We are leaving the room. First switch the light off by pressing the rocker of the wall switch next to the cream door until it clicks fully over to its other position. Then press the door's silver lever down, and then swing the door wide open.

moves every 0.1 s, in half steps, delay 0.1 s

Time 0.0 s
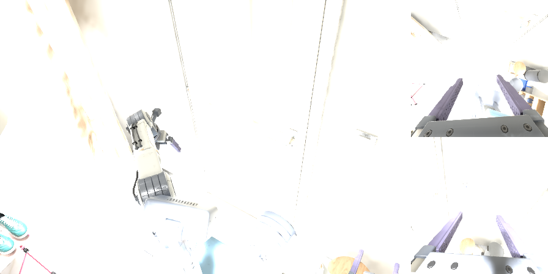C548 R591752353551535578585489449080e514687342 L435755467516594531598490481080e446688377

hold
R504508513495498503500 L506504509504504499500
R511520537490496508497 L516512525509512496500
R520534565483494513500 L528520544516520493500
R526546590477492516486 L540528560522528490500
R531548605475492516500 L548534568528532489500
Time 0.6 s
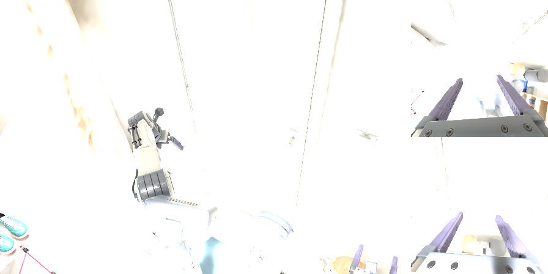C548 R594756360547542577587490452065e513687342 L438757472521591535596489473080e446688379

R534544614477492514487 L554536571530534489500
R533538618482494511500 L560538570532534492500
R533536620486494510487 L564538571534534494500
R532534622488494508500 L569542568533532496500
R532534622490494508488 L571546564533532500500
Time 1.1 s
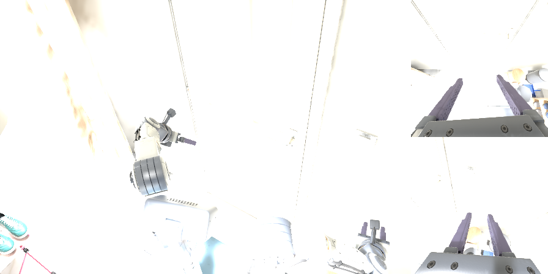C548 R601766385538558572591492458037e515687340 L451765487537580547584492447080e442687389

R530534624493494507500 L578550559532534504500
R530534624495496507489 L583554556531536506494
R530534624497496506500 L586556551531536510500
R530534624497496506493 L589560547528536513496
R530536624497496504500 L590560541528536515500
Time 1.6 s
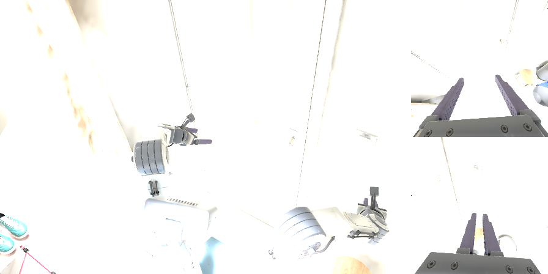C548 R607773412532564570593495462004e531688344 L468777500547570554568510427070e441688405

R530536624497496504495 L590560539525536517496
R530536624 L588558539525534519500
R530536622 L586556538525534521497
R530536624500498500500 L584556538525534521500
R530536624 L582556538526534523496
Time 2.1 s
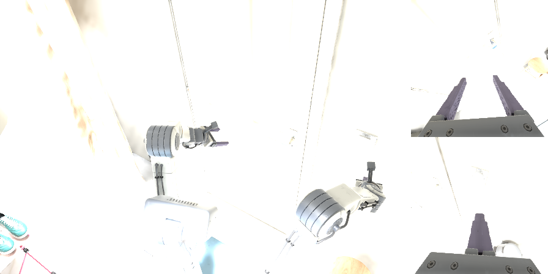C548 R613781439529566570593496465000e546694359 L487790509551567553544533416063e446693424

R528538623502498498500 L581558537526534523500
R528540623505498497500 L580558539526532523496
R526540623505498497500 L578560539526532523500
R528538623507498497500 L581562537526532523496
R528534613507500495500 L581564537526532523500
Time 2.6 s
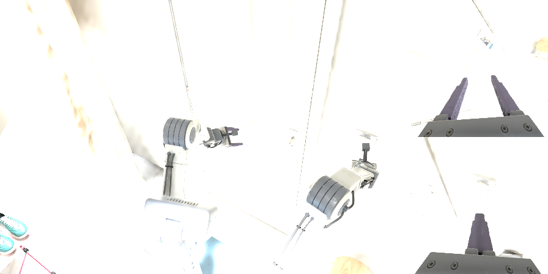C548 R619790466529564571594495466000e556706376 L505803518553567553515554417051e456702439

R527528597507500495500 L581564535527532521496
R525518574505500495500 L581566535529532522500
R525510553505500495500 L579568533529530522500
R518504534 L582572531528530524500
R511502518 L584578530528530524500
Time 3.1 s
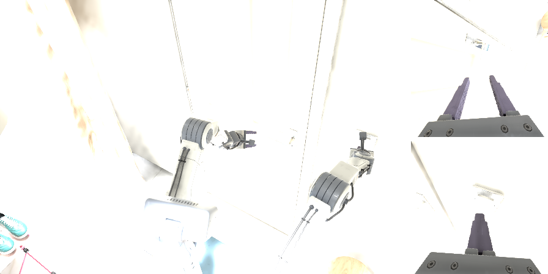C548 R624795484530561574594494466000e561720389 L523818526554565553486570430047e468716450

L578574529527528519500
L569566525523522517500
L553552522516516511500
L539540518511510508500
L524526513506506503500
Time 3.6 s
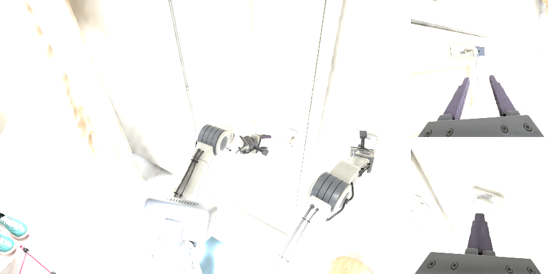C548 R625795486531560574594494466000e562722390 L538832531555563554465577446047e479733457

hold
hold
hold
R500498502
R504496513
R506494523
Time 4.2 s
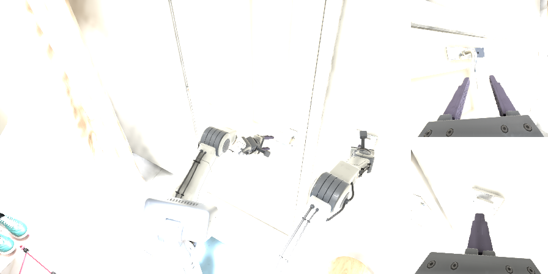C548 R625795485531560574594494466000e562722390 L540835533555563555463577448047e481738458

R511496528
R513498527
R514498525
R514500523 L502500500
R513498519
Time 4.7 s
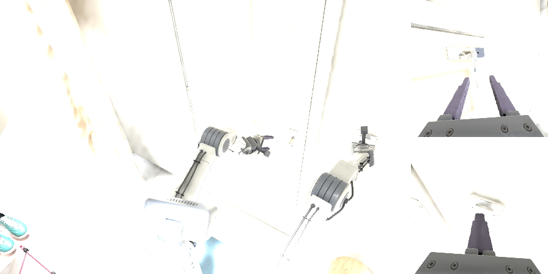C548 R627794491531560574594494466000e563726393 L540835533555563555463577448047e481738458

R510500512
R510500512 L500500500
R510502512
R510500512
R512500514
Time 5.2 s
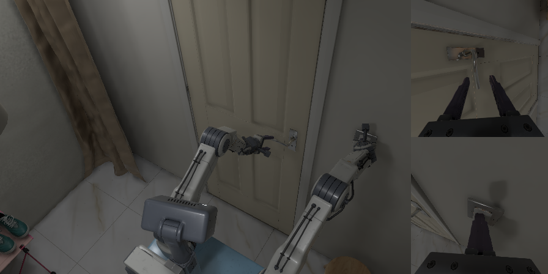C548 R629794493530560574594494467000e565730394 L540835532555563555464577448047e481738458

hold
hold
hold
R503504493502502498500 L512514523
R498508469500500500525 L523526541
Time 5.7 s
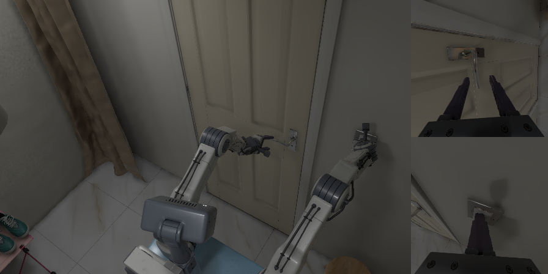C548 R629794493530561573594494467000e565730394 L540835532555563555464577448047e481738458

R494516434497500504500 L533538553
R498524404493500507540 L537540552
R500526392492498509500 L535538543
R502530389492498511527 L527532531500500500496
R509532388494498513500 L519520520
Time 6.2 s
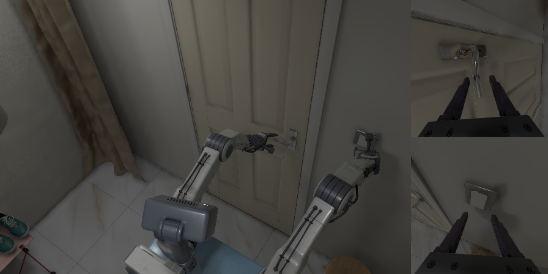C548 R628797479528564572594496467055e565722388 L546842542555563554463577448047e483751462

R510532390494498513500 L512512512502500500460
R509526406494498511500 L505506507502500500460
R505520428496498509500 L500508500500500500484
R503514460
R501508482 L500510500500500502500
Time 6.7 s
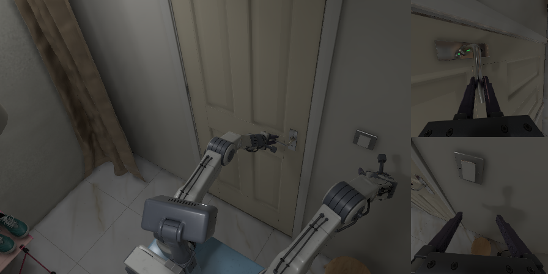C548 R630803458521569570595502469080e569717378 L549844545555562555464578448016e484757462

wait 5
R502500502
hold
hold
hold
L504514501493502493500
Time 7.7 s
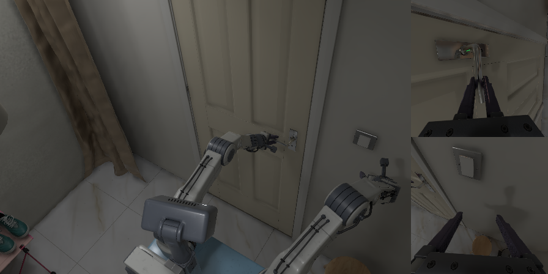C548 R631804455520569569595503469080e569717377 L549844545555563555464577448016e484757462

L506520499487502483500
L509528498479502472500
L511534496476502467500
L511538494474502465500
L514538492474500465500
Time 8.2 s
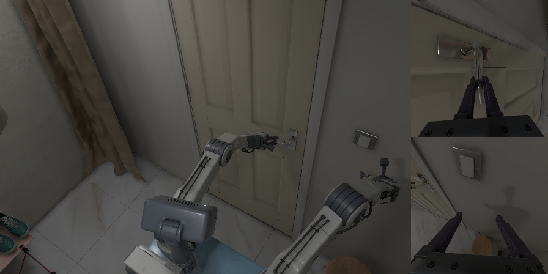C548 R630804455520569569595503469080e569717377 L550846545565559548476576440016e481762465

L516538493474500465500
L518536491472500462500
L520536490472502462500
L521534488472502464500
L521532488476500467500
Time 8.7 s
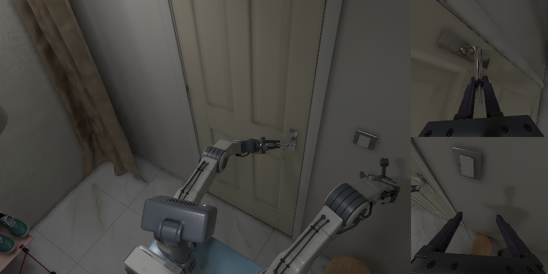C548 R630804455520569569595503469080e569717377 L552852543580547538497566425016e477777467

L519530485477500469500
L508524479485502481500
L491518472491506492500
L471514460501510504500
L453510446506514513500
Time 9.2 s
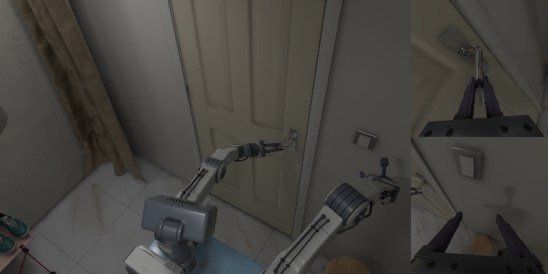C548 R631804455520569569595503469080e569717377 L554854541588535532508556418016e474789466

L438506442514516521500
L428500440521518528500
L420498440525518531500
L417496442526520533500
L415494443529520532500
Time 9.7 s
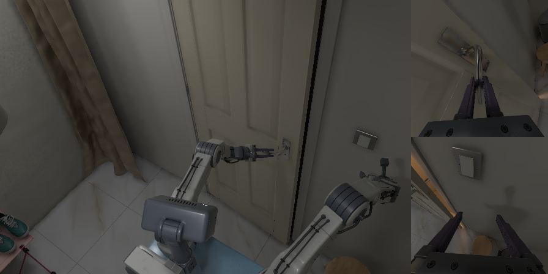C548 R631804455520569569595503469080e569717377 L542852530586543526490565425016e471767470

L415492445529518532500
L414490449531518530500
L413490451531518530500
R502500500 L415492454528520524500
L415496454523520519500
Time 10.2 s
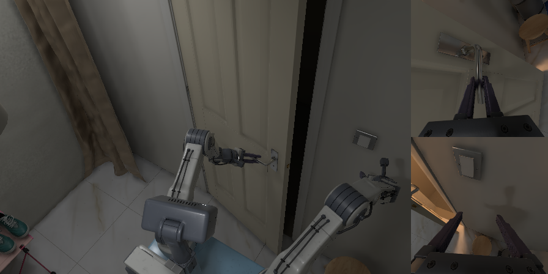C548 R631804455520569569595503469080e569717377 L524848518579556526466575443016e464747469

L417500456518520513500
L420500461514518513500
L427502466512516510500
L434502473512514510500
L445502480513512508500
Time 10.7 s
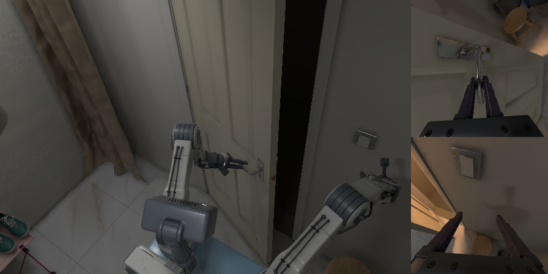C548 R631804455520569569595503469080e569717377 L507845509577560522452577458016e454738468

L454500485513510508500
L467500492513508506500
L476500496511506506500
hold
hold
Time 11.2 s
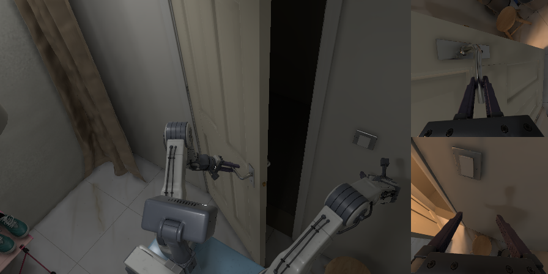C548 R631804455520569569595503469080e569717377 L498844505576562521446577467016e448735468

L497504504504500503500
R500500502
hold
L497504504504500503524
hold
L495500503506500503529
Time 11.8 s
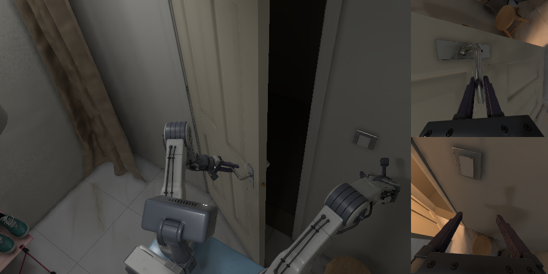C548 R631804456520569569595503469080e569717377 L497844505575562522445577468033e448735468

L483482495506502503500
L468466484504504503500
L470456456497512506500
L483450426492524509500
L501458407487534514500
